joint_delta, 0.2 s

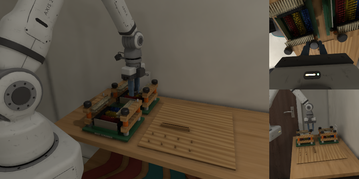R joints -8 30 115 0 36 -91, 534 65 152, 0 0 -100, 99 15 0, 30. Torso joints 535. Camera -41 -498 491, 66 65 -38, 69 -72 -2

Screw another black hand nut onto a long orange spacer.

R506501501501498495470
